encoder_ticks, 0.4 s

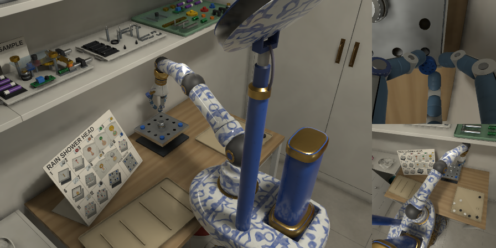R joints 17 63 -11 42 17 71 1, 688 -203 142, 12 8 -99, 89 -45 7, 21, tips 0 -20 147, 13 8 145, -18 11 147. Torso joints 578. Base. Camera -408 829 1118, 53 -61 -59, -76 -65 -2
2237,2769,1925,2521,2242,2861,2058,21,0,-20,147,13,8,145,-18,11,147,578,0,0,2048

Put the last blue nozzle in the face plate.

2238,2775,1928,2533,2243,2844,2049,7,0,-17,146,13,8,145,-15,7,145,577,0,0,2048
